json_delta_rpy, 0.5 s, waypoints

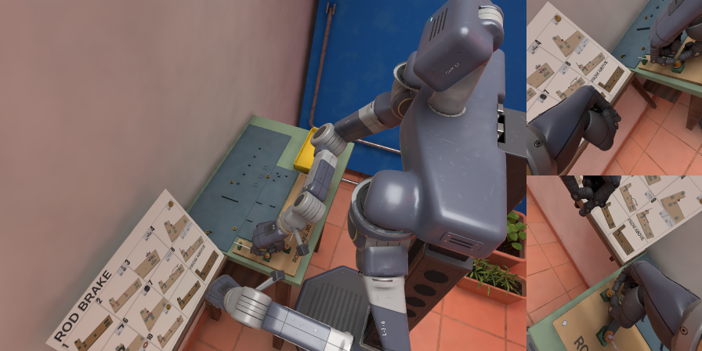R 337 155 26, 0 0 -100, 89 46 0, 0, tips 15 36 106, 19 54 108, 7 44 72, -10 40 64, -22 40 57. L 362 338 66, -1 0 -100, -90 43 1, 0, tips 21 -44 80, 18 -47 124, 6 -44 74, -10 -40 66, -22 -39 60. Base. Camera 137 635 1005, 26 -59 -76, -92 -39 0

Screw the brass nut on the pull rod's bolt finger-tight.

{"right": {"position": {"x": -2.4, "y": 2.0, "z": -0.2}, "rotation": {"roll": 0.0, "pitch": 0.1, "yaw": 0.1}, "grip": 0.05, "thumb": {"thumb_x": -1.8, "thumb_y": -3.0, "thumb_z": -0.7}, "index": {"index_x": 4.1, "index_y": 5.2, "index_z": -0.1}, "middle": {"middle_x": 0.0, "middle_y": 0.0, "middle_z": -0.8}, "ring": {"ring_x": 0.0, "ring_y": 0.0, "ring_z": -0.6}, "little": {"little_x": 0.2, "little_y": 0.0, "little_z": 0.0}}, "left": {"position": {"x": 0.0, "y": 0.7, "z": -0.3}, "thumb": {"thumb_x": -0.1, "thumb_y": 0.3, "thumb_z": 0.2}, "index": {"index_x": -0.1, "index_y": -0.6, "index_z": 0.5}, "middle": {"middle_x": 0.0, "middle_y": 0.0, "middle_z": -0.1}, "ring": {"ring_x": 0.0, "ring_y": 0.0, "ring_z": -0.1}, "little": {"little_x": 0.3, "little_y": 0.0, "little_z": 0.2}}, "base": {"forward": 0.0, "left": 0.1, "turn_left": 0.0}}
